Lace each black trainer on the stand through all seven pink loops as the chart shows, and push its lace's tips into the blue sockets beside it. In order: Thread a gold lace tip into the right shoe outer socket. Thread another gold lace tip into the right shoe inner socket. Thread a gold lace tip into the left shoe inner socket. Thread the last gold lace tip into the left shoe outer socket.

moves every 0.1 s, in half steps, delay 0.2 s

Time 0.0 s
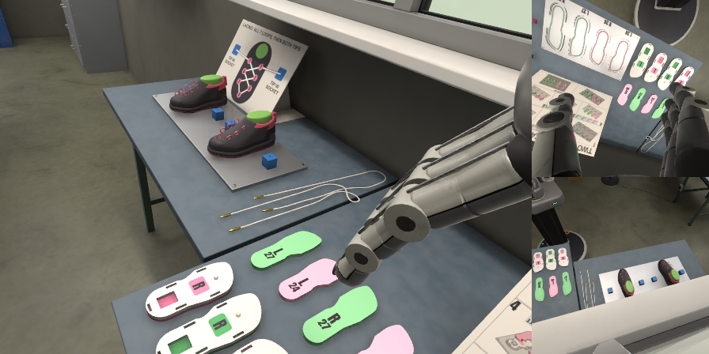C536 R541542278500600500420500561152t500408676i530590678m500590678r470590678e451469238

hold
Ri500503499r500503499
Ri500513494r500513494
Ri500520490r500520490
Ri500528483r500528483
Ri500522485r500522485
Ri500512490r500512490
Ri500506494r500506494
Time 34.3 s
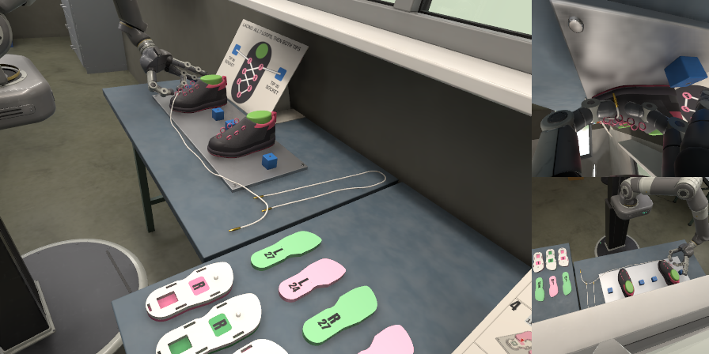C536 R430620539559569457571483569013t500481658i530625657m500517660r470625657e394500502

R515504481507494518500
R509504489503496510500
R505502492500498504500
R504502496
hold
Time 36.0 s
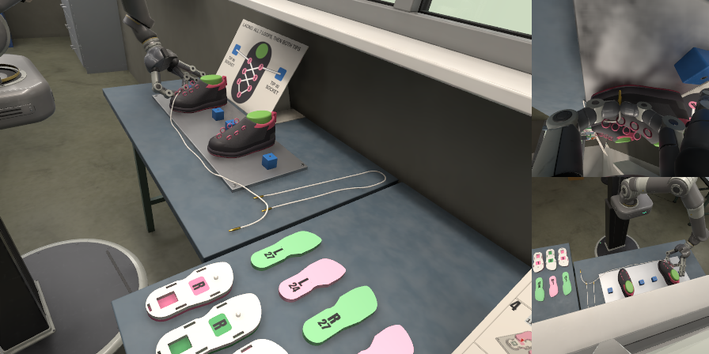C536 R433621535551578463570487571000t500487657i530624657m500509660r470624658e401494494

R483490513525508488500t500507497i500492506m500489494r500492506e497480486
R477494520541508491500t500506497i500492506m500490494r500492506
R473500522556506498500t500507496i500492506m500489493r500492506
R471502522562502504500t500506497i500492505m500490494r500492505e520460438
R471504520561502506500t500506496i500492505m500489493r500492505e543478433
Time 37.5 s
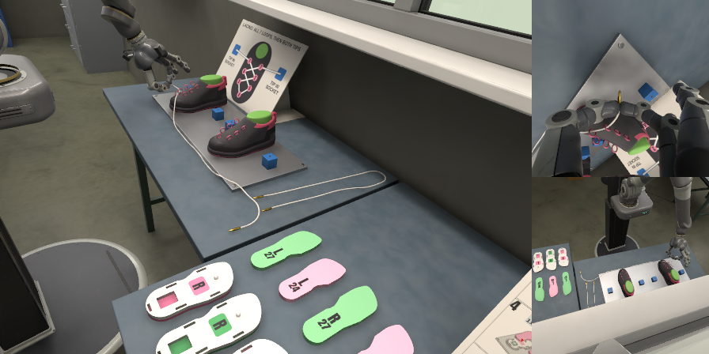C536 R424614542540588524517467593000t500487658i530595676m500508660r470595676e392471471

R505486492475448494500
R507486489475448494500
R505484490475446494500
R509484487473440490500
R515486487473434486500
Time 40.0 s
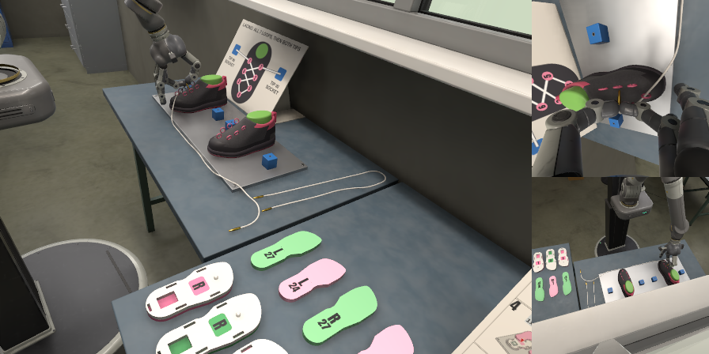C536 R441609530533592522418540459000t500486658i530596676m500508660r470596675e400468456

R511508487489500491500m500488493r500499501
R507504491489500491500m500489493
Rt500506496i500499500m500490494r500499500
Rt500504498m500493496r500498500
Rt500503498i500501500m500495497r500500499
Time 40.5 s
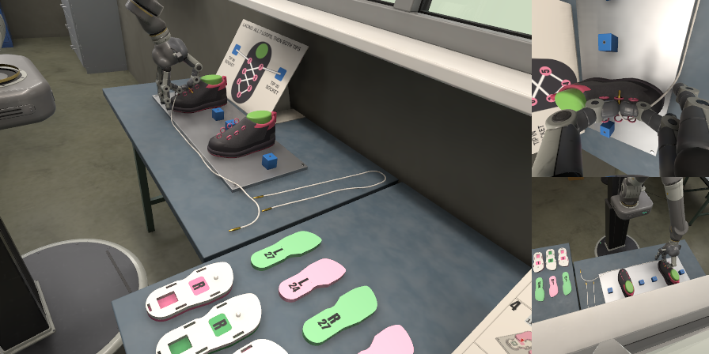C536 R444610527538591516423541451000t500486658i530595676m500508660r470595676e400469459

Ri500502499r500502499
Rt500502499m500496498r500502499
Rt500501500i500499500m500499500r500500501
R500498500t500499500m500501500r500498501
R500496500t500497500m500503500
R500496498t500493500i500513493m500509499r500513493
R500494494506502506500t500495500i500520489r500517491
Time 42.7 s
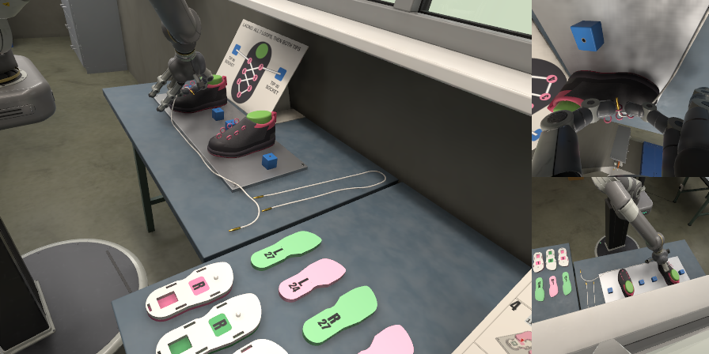C536 R447612523492585553414521454013t500481658i530621660m500517660r470624657e435501405

R499508508i500501499
R498502504500500500500
hold
hold
R500502502t500505501m500495500
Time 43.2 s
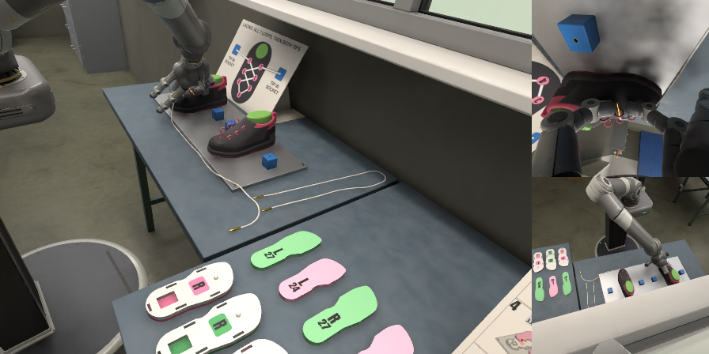C536 R447615524487583555413518453012t500481658i530625657m500517660r470624657e438506404

hold
R500504502m500495500
Rt500504500m500495500
Rm500495500
Rt500503501m500495500
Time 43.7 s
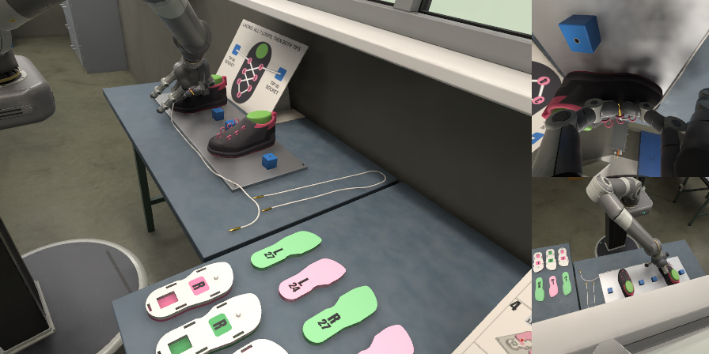C536 R448615524488583555413518453002t500486657i530624657m500511660r470624657e438506404

R502502496t500503501
R503504492498502502500t500499500m500498499
R505512486494506504500t500502498i500497503m500494496r500496504
R507520483490510507500t500504496i500493506m500490493r500493506
R507520487488510505500t500506496i500493506m500490493r500493506
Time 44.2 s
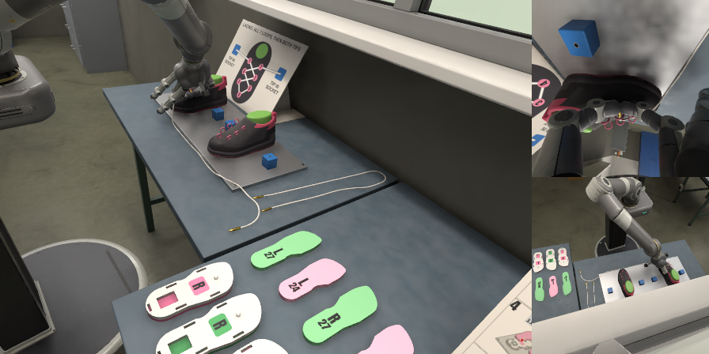C536 R449616523487584553412515455000t500488658i530624657m500508660r470624657e438506404

R503518492490510505500i500492506m500489494r500492506
R502510496494506502500i500492506r500492506
Ri500492506r500492506
R500502500i500492505r500492505
Ri500492505r500492505
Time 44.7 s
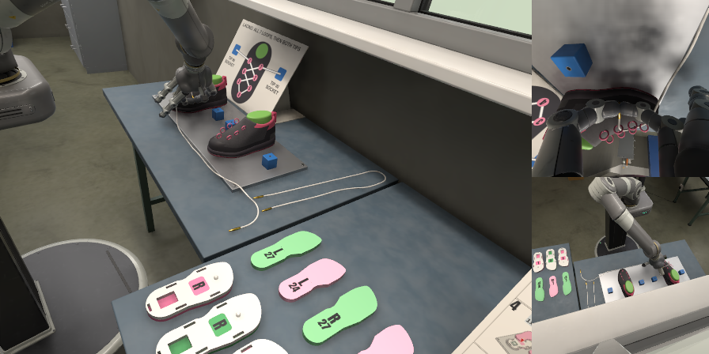C536 R450620520488586549409510460000t500488658i530612667m500507660r470612667e438505407

Ri500493504r500492505
Rt500503498i500500501m500494497r500498501
Rt500501500i500504498m500499500r500505497
R500500500t500498500i500505497m500502500
Rt500497500m500503500
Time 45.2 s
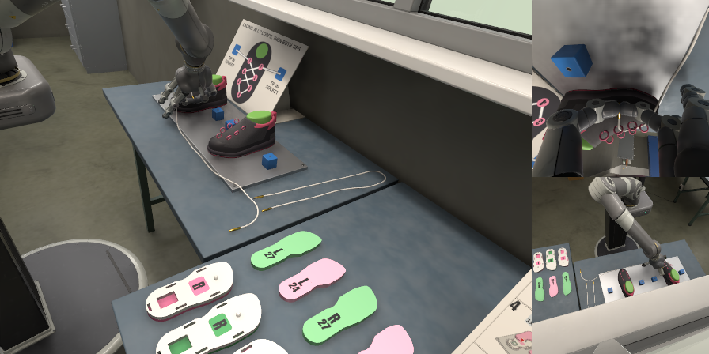C536 R450620520488587549409510460000t500487658i530607671m500507660r470605671e438505407

R500496500498500500500t500496500m500505500
R498490502498502502500t500494500i500507495m500508500r500506496
R495486508498502502500t500496500i500510492m500507500r500510492
R493484513496502502500t500497500i500510492r500511491
R493488515i500509493r500509493
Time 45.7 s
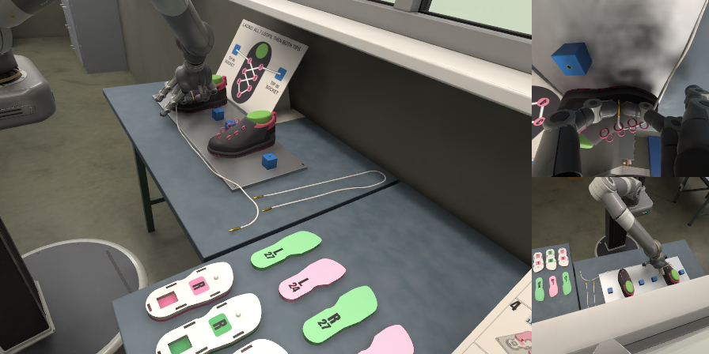C536 R449618521487587548408508461009t500482658i530615665m500515660r470614665e437503408

R497496510498502500500i500506495r500506495
R498500504500502500500i500504496r500503497
hold
R498500502r500503497
Rt500499501r500503497
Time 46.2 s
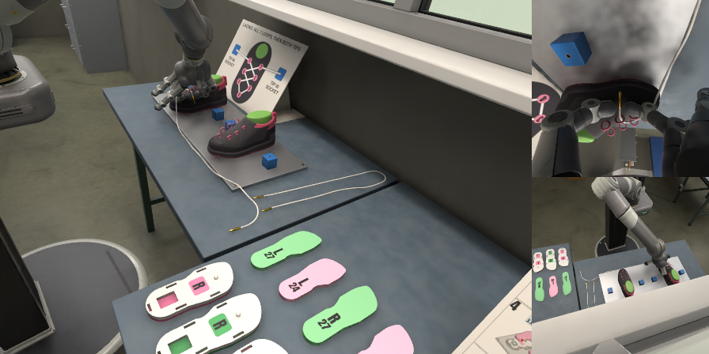C536 R448616523487588547408507462012t500481657i530623658m500517660r470620661e437501411

Rr500503497
Rt500504501i500501500m500495500r500505495
R498502504
Rm500495500
Rt500503501m500495500
Rt500503501m500495500
Rt500503501m500495500
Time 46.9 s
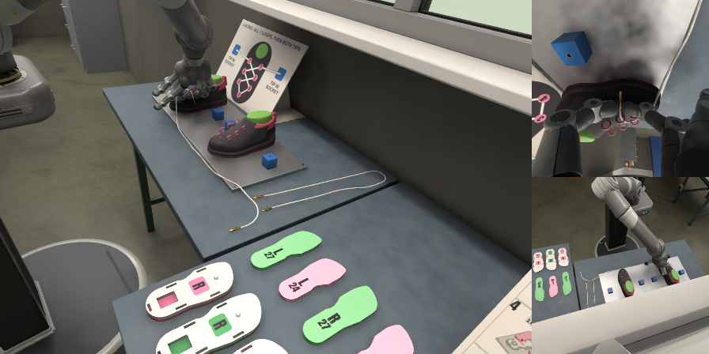C536 R448616523488588547408507462003t500485657i530625657m500512660r470619662e437501411

Rt500503501m500497500
Rt500499500m500497498
R496502500t500502498i500497503m500493495r500503497
R498500498t500504497i500493506m500489493r500499501
R501496492496498500500t500506496i500492507m500489493r500495504
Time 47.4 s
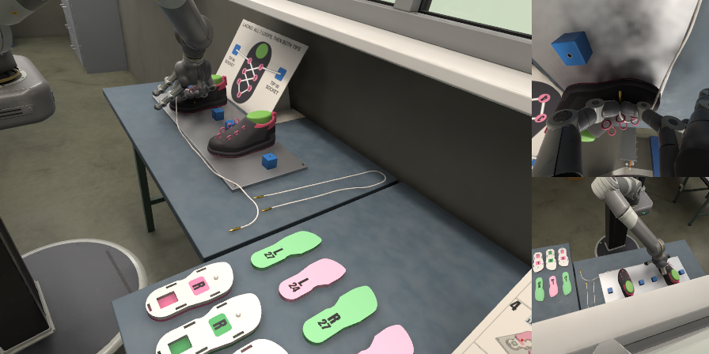C536 R448616523488587547408507462000t500487658i530625657m500509661r470619662e437501411

R505496484492496499500t500504498i500492506m500492496r500494505
R506500475486492495500t500503498i500492506m500495497r500493505
R506510468475488494500t500503499i500492506
R506516466468486494500i500492505m500494497
R508516465466486494500t500504498i500493505m500493496
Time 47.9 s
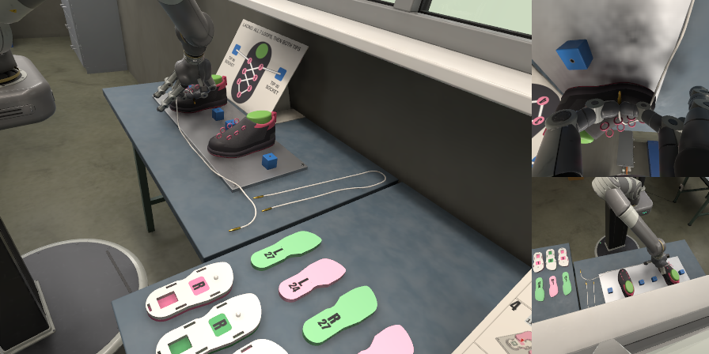C536 R449616518487591538410506457000t500486657i530614666m500508660r470610669e435497414

R504512470470498494500m500492495r500502499
R500502478477520494500t500505497i500495503m500491495r500502499
R495490490486542495500t500506497i500499500m500490494
R492480501496560496500t500507496i500501499m500489493
R488476507504572496500i500499500e444438530
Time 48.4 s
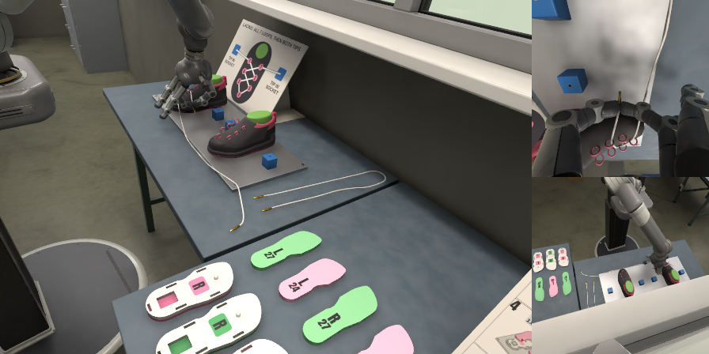C536 R450619510492599514408499461000t500486658i530604673m500508660r470608670e430489427

R489472509510578495500i500496502m500488493e423424550
R489470511514580497500e415426552
R491468513518582499500i500495502r500501499
R491470511520582501500
R491472511520580503500i500496502
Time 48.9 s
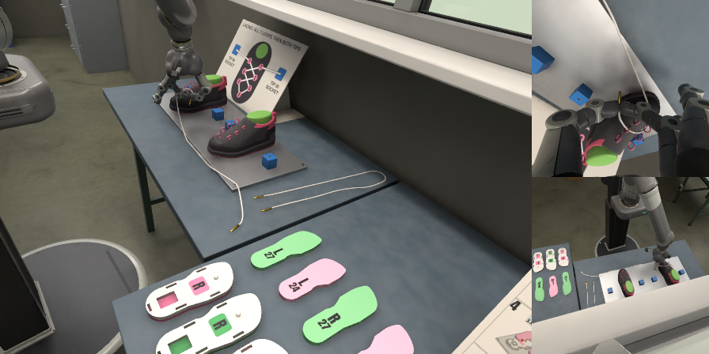C536 R447612513508597522405501532000t500487658i530601673m500508660r470607671e410470438

R491476513520574503500i500496502
R493484511516558503500
R495492508512544503500
R499494510510540501500
R499494512508538501500
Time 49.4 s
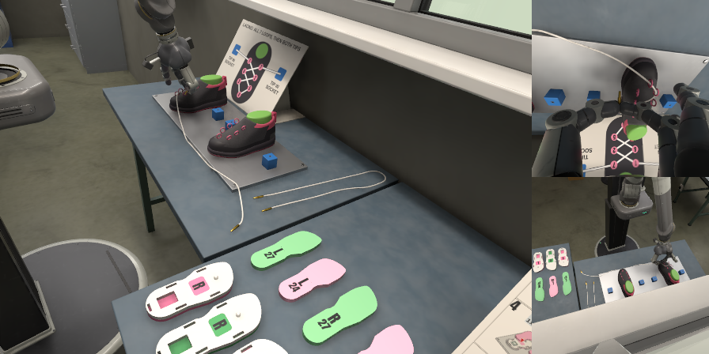C536 R446605516524593528446488584000t500487658i530595676m500508660r470603673e394462448

R497496510508534499500
R499496508508532499500
R499496510508532499500
R501496510510532499500
R499498510510532499500
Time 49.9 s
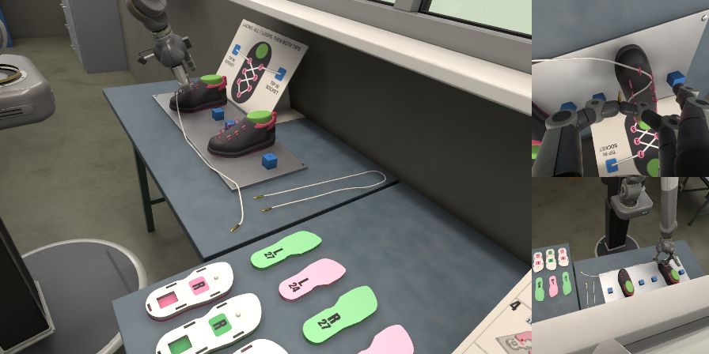C536 R446604519532591527478480595000t500487658i530595676m500508660r470603673e383461459

R499496510510532499500
R499496510510532499500
R501498510512532499500
R501498510512534499500
R501498512514536499500
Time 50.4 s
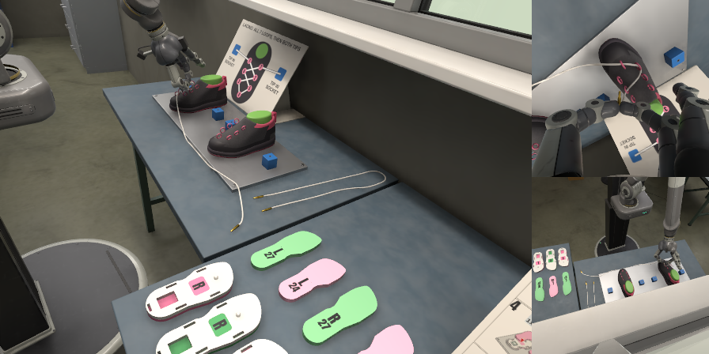C536 R445603521540588525509469595000t500487658i530595676m500508660r470603673e371462469

R501498520520542497500
R504498526524550496500
R506500532526548498500
R508506533524542498500
R508510528518530497500
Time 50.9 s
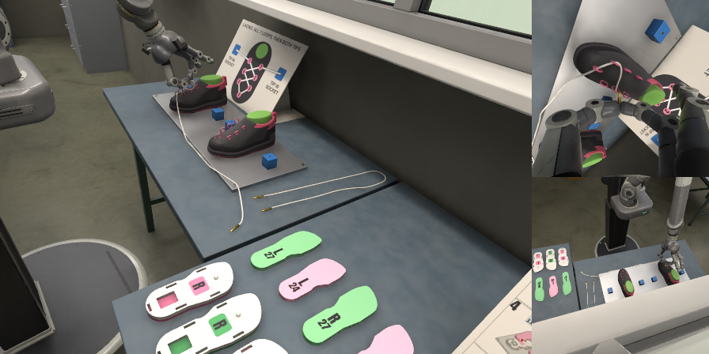C536 R446603527550583522545453576000t500487658i530595676m500508660r470603673e357468483

R501510518508514497500
R500508506
Rt500506496m500490494
R500500500502498500500t500504498i500499500m500493497r500504497
Ri500500499m500495497r500505497
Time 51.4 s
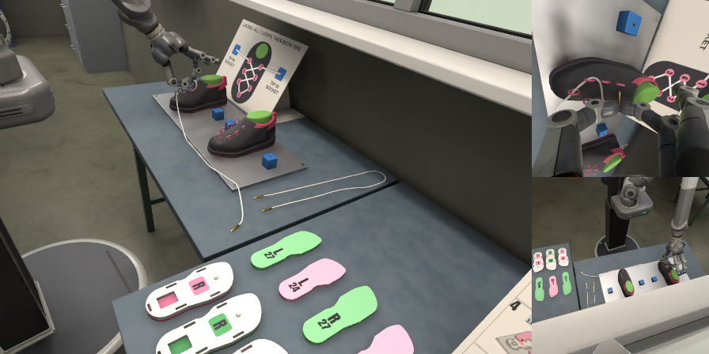C536 R448605532555581521557445561000t500487658i530595676m500508660r470603673e352473490

Ri500502499r500506496
hold
R502504500500496506500t500503498
R502508502503492512500
R504506502505492514500m500494496
